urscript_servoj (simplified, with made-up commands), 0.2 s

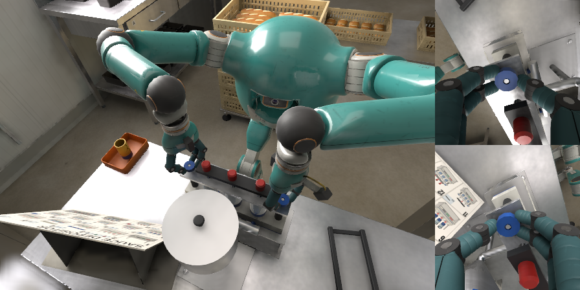R joints 137 65 -84 101 113 -92 -90, 498 -129 242, 0 1 -100, -91 40 0, 20, tips 0 -20 145, 12 17 146, -12 17 147. L joints 142 63 -91 99 -65 89 40, 502 121 243, 0 1 -100, 91 -41 -1, 20, tips 0 19 145, 12 -17 146, -12 -17 146. Torso joints 344. Base. Camera 780 133 765, -55 -32 -77, -42 91 -9
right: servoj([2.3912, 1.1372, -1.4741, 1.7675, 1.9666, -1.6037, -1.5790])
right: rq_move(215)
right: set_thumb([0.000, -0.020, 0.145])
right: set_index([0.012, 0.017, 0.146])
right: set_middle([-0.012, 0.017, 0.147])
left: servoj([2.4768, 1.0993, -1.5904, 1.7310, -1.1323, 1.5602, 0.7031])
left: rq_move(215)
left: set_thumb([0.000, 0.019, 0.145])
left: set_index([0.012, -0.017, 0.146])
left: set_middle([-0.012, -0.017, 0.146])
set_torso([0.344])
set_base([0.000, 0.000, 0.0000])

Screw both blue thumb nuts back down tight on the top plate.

right: servoj([2.3892, 1.1367, -1.4735, 1.7654, 1.9651, -1.6031, -1.5803])
right: set_thumb([0.000, -0.022, 0.145])
right: set_index([0.012, 0.018, 0.146])
right: set_middle([-0.012, 0.018, 0.147])
left: servoj([2.4712, 1.0945, -1.5910, 1.7271, -1.1368, 1.5549, 0.7019])
left: set_thumb([0.000, 0.021, 0.145])
left: set_index([0.012, -0.018, 0.146])
left: set_middle([-0.012, -0.018, 0.146])
set_base([0.000, 0.000, -0.0002])
